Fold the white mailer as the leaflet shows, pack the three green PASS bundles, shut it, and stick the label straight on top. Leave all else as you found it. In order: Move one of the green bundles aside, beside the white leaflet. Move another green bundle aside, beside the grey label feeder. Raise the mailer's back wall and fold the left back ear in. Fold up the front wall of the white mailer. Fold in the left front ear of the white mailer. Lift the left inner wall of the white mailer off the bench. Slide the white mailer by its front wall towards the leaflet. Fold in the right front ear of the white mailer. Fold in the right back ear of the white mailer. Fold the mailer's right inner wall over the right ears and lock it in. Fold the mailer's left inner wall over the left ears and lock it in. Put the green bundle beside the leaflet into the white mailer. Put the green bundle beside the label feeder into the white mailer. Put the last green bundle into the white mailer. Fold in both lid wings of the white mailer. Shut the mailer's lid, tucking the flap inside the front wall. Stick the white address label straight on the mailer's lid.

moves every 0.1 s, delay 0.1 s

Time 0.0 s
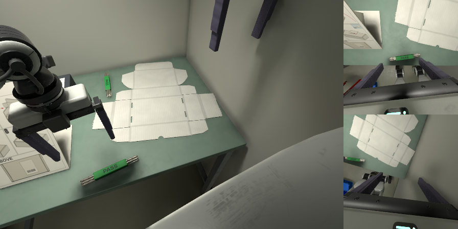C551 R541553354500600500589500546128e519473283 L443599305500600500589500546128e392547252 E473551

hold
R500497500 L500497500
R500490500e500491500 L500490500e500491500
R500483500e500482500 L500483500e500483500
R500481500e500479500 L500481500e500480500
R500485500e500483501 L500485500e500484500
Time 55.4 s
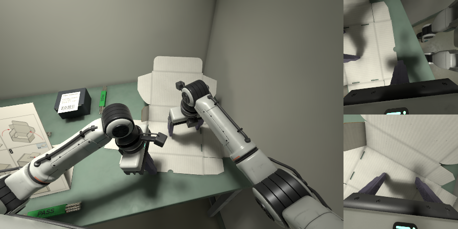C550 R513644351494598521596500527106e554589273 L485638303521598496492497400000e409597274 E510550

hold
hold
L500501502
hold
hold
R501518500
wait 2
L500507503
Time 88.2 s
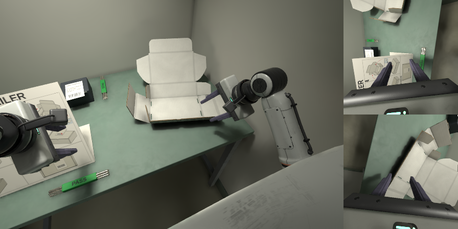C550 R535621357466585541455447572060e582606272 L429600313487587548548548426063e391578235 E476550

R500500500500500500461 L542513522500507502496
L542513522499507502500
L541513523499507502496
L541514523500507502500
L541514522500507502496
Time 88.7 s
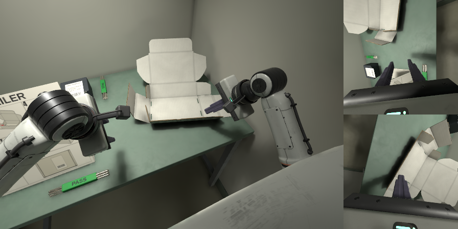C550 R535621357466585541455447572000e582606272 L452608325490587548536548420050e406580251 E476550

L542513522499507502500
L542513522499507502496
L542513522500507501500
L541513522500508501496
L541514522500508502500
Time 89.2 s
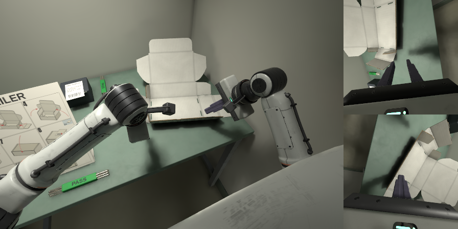C550 R535621357466585541455447572000e582606272 L476616338492588548523548415042e424579262 E476550

L538513521500507502500
L524507513e516487512
L508502504e496482510
Le488480509
L500500500500501499496e489478509
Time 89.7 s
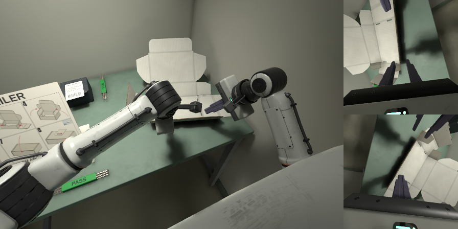C550 R535621357466585541455447572000e582606272 L491621346494587548513548413038e435572270 E476550

L513504507499503500500e505478511
L526509515499504501500
L525508513499504501500
L513504506
hold
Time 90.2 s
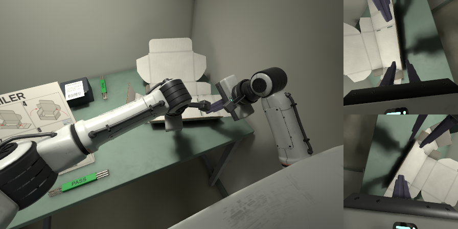C550 R535621357466585541455447572000e582606272 L499623350495588547508547412034e441564274 E476550

L500501500
hold
hold
L499507504
L499511506
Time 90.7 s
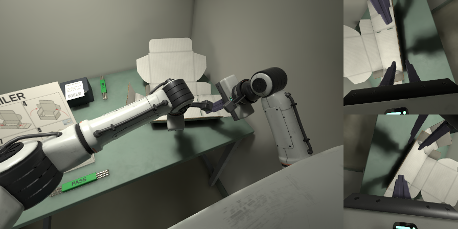C550 R535621357466585541455447572000e582606272 L500624351496588547508548412034e442564275 E476550

L500508504
hold
hold
hold
L499504502501503495500
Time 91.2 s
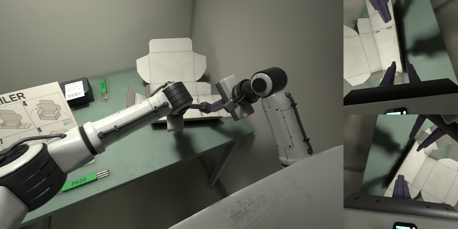C550 R535621357466585541455447572000e582606272 L500627352496588547508548412034e444565274 E476550

L497508504502506489500
L496511506502506489500
L498512507501505491500
L499515508500504494500
L498517509501502497500
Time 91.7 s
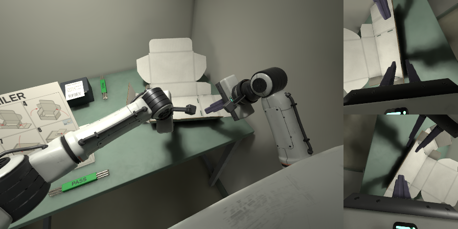C550 R535621357466585541455447572000e582606272 L499632355514586549508548413034e435570271 E476550

L500511506501501498500
hold
hold
L499500500500500500491
hold
L500500500
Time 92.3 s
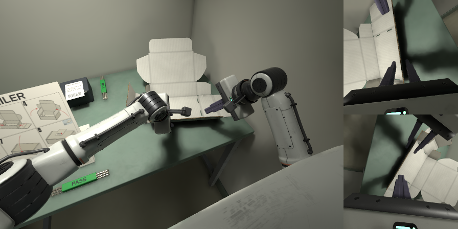C550 R535621357466585541455447572000e582606272 L498636357517585549508549413034e435572270 E476550

hold
hold
hold
L500500500500500500492
hold
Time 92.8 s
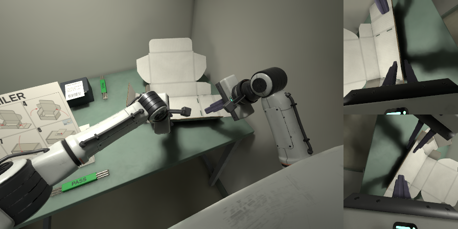C550 R535621357466585541455447572000e582606272 L498636357517585549508549413018e435572270 E476550

L500500500500500500492
hold
L500500500500500500492
hold
L500500498500499500500
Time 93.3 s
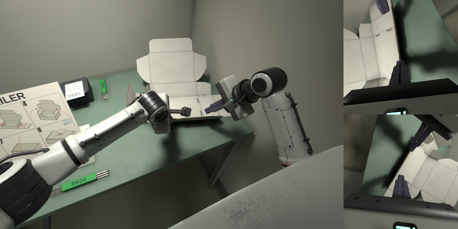C550 R535621357466585541455447572000e582606272 L498636357517585549508549413003e435572270 E476550

L497500489500496500500
L493500479500493500500
L490500475500492500500
L491501474499492500500
L492501474499492500500
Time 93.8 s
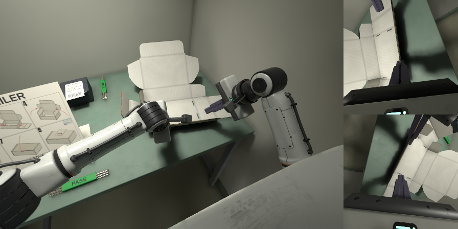C550 R535621357466585541455447572000e582606272 L495636348511585551517549415003e430575267 E476550

L492501474499492500500e488505493
L491501475499492500500
L491500475499491500500
L491500474499491500500
L491501475500492500500
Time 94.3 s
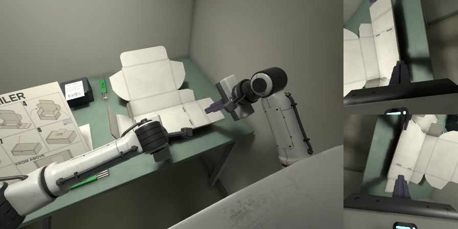C550 R535621357466585541455447572000e582606272 L491636334503585552531549418003e424579263 E476550

L491501475500492500500
L491501475499491500500
L491500475499491500500
L492501476500492500500
L495501485500495500500
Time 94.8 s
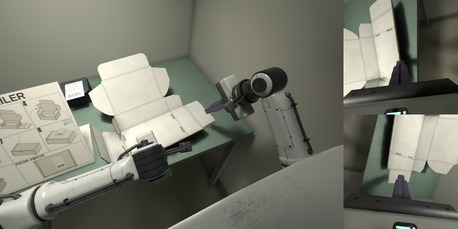C550 R535621357466585541455447572000e582606272 L485636319493585552545549425003e420585256 E476550

L499500496499498500510
L500500500499499500509
L499500500500500500500
L500500500
L500500500500500500510
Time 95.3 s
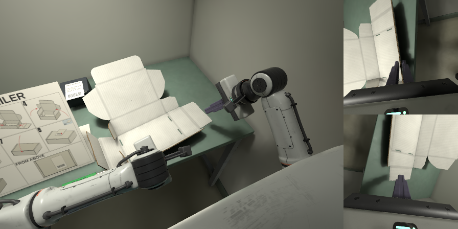C550 R535621357466585541455447572000e582606272 L484636318492585552546549426012e420585256 E476550

hold
hold
hold
hold
hold
L500500501500500500512
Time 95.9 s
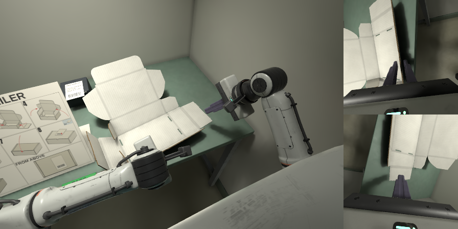C550 R535621357466585541455447572000e582606272 L484636318492585551547549426023e420585256 E476550

hold
hold
hold
R503507494499500499500 L505485492
R506515489497500498500 L508472486500500500509
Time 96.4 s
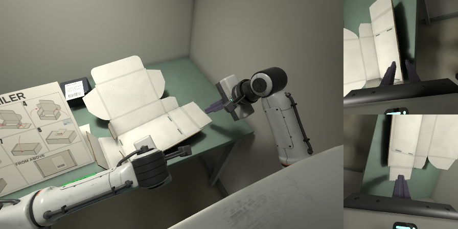C550 R535621357466585541455447572000e582606272 L485636317492585551547549426035e420585256 E476550

R507517487497500498500 L503471491497500498500
R507516488497500498500 L494478502493500496527
R505516488497500498500 L480486515488500494500
R504515488497500498500 L470492525485500491532
R504515488496500498500e500502490 L468497530484500489500
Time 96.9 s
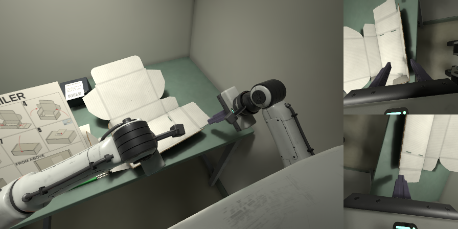C550 R539630350470588536453453575000e585606266 L481623319499592540550535420081e418581259 E476550

R503514488496500498500 L470502530485500489512
R499511490 L480515526487500490500
R495507491499500499500 L491529520490500491503
R493506491499500499500 L499536515494500494500
R492505492499500499500 L502537510497500496500
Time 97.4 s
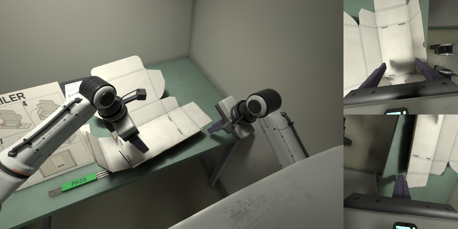C550 R538636343472591532452458577000e585607260 L470633333519597514553502415106e417577261 E476550

R489504493 L503532505499500498500
R487502493 L502525501
R486501494 L500521500
R486501494 L500518500
R492501497 L500516500
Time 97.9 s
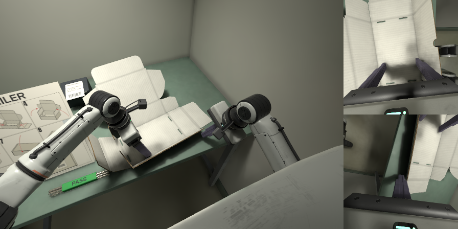C550 R531638340473591531452459577000e582608260 L470644335521597513553500415106e420580261 E476550

hold
hold
hold
hold
R500501503e496501501 L500516500
hold
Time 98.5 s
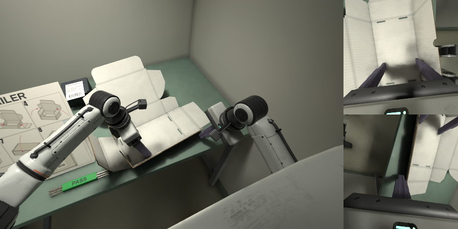C550 R530638340473591531452459577000e581609260 L470644335521597513553500415106e420580261 E476550

hold
hold
R494498511
R489495521
R486494523
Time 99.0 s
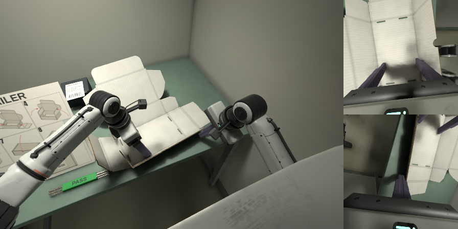C550 R528637343473591531452459577000e579609265 L470644335521597513553500415106e420580261 E476550

R483494520
R480494515
R477494511
R475496506e481501511
R475497501e481502506
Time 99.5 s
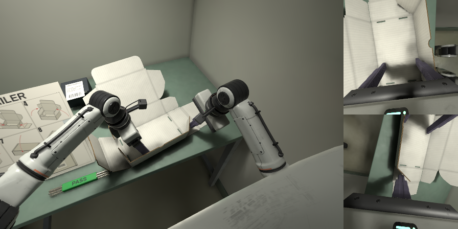C550 R520634351473591531451459577000e572608274 L470644335521597513553500415106e420580261 E476550

R475499495e484502502
R477500491e487502498
R480502487
R484504484
R489506484
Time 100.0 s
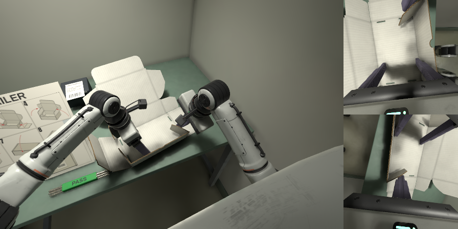C550 R506632346473591532452459577000e564610273 L470644335521597513553500415106e420580261 E476550

R493507485
R496507486
R498505490
R504498509
R511492529
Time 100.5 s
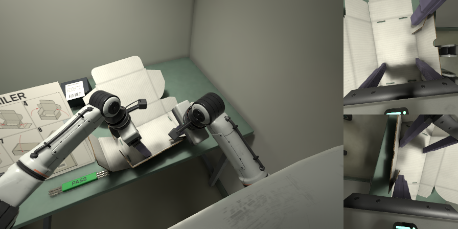C550 R503635339473591532452459577000e565611268 L470644335521597513553500415106e420580261 E476550

R523493534e505493521
R531498530498499500500e511494515
R528503531495499501500
R521505538492498502500
R512506544489497502500
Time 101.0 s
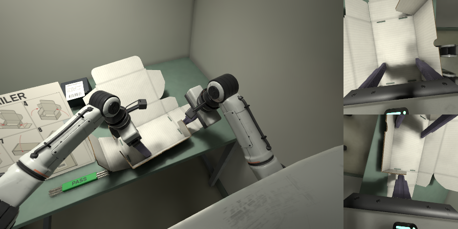C550 R515632354472592528451461578000e568607279 L470644335521597513553500415106e420580261 E476550

R505505548488497502500
R498505549490498502500
R492507549493499501500
R485508547496499500500
R479508545
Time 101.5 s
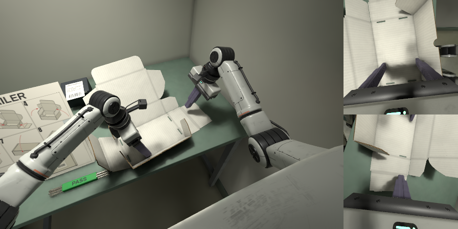C550 R517635379467594508449475582000e561592305 L470644335521597513553500415106e420580261 E476550

R481507537
R485506527
R487506522
R486506521
R482505513
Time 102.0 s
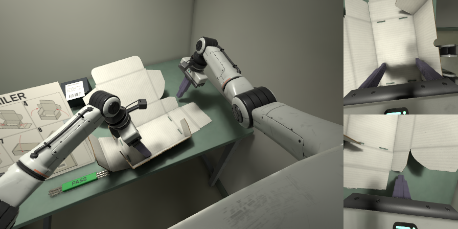C550 R507637398466594506448476582000e546568322 L470644335521597513553500415106e420580261 E476550

R476505501
R481503492
R494498486
R507495482
R513492480
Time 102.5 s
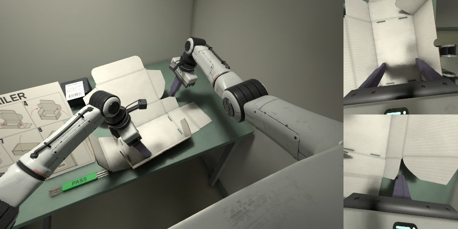C550 R500636395467594508448475582000e546576318 L470644335521597513553500415106e420580261 E476550

R512494476e514528482
R508497474
R500497473
R495496473
R490498474
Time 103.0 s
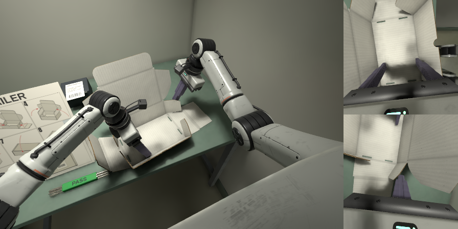C550 R504632383467594508448475582000e552587310 L470644335521597513553500415106e420580261 E476550

R486500475
R483503478
R481506481
R478507486
R476510491
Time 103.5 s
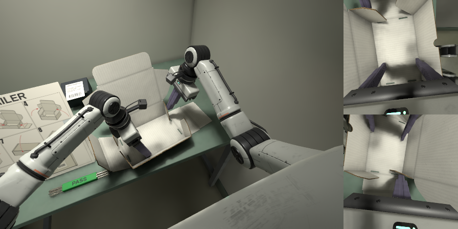C550 R496631370467594508448475582000e550594302 L470644335521597513553500415106e420580261 E476550

R477511496
R481511501
R484511505
R486512506
R496505503
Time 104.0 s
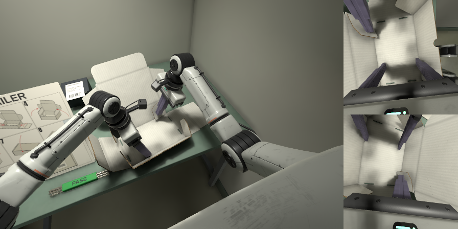C550 R484636368467594507448476582000e543594301 L470644335521597513553500415106e420580261 E476550

R514492501e506504498
R528486503
R532489507
R531495513
R530501519
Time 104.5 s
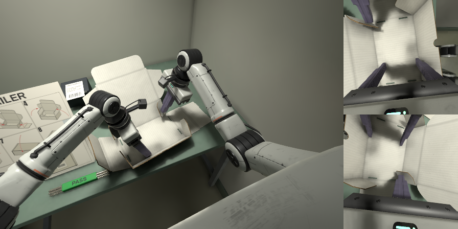C550 R493632369467594508448475582000e548595302 L470644335521597513553500415106e420580261 E476550

R522503518
R510503510
R502502503
hold
hold
